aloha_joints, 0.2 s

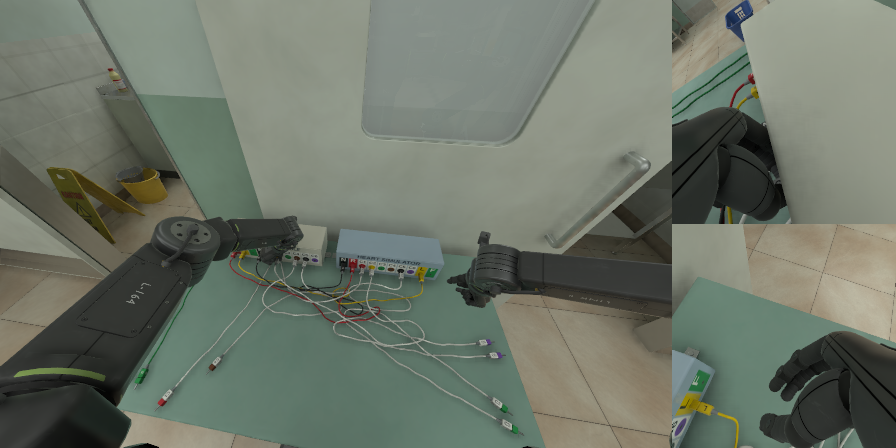R joints 102 70 -130 127 -126 69 4, 432 -310 173, 49 35 -80, -22 -84 -50, 19, tips 13 23 104, 20 55 106, 5 55 105, -8 34 55, -18 33 50. L joints 77 14 -124 51 -106 69 -34, 608 213 42, 16 -13 -98, 0 -99 13, 6, tips 9 -30 103, 20 -47 105, 5 -49 105, -9 -36 47, -19 -35 43. Torso joints 803. Base. Camera 132 1 695, 70 0 -71, 1 -100 0
[1.335, 0.238, -2.166, 0.897, -1.857, 1.203, -0.591, 0.07, 0.009, -0.030, 0.103, 0.020, -0.047, 0.105, 0.005, -0.049, 0.105, -0.009, -0.036, 0.047, -0.019, -0.035, 0.043, 1.773, 1.227, -2.264, 2.209, -2.196, 1.213, 0.064, 0.24, 0.013, 0.023, 0.104, 0.020, 0.055, 0.106, 0.005, 0.055, 0.105, -0.008, 0.034, 0.055, -0.018, 0.033, 0.050, 0.803, 0.000, 0.000, 0.000]

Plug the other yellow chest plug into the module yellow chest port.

[1.337, 0.239, -2.166, 0.904, -1.861, 1.198, -0.586, 0.00, 0.009, -0.029, 0.103, 0.020, -0.048, 0.105, 0.004, -0.049, 0.105, -0.009, -0.036, 0.047, -0.018, -0.035, 0.042, 1.772, 1.225, -2.263, 2.204, -2.194, 1.210, 0.061, 0.24, 0.012, 0.023, 0.104, 0.020, 0.055, 0.106, 0.006, 0.056, 0.105, -0.008, 0.034, 0.055, -0.018, 0.033, 0.049, 0.803, 0.000, 0.000, 0.000]
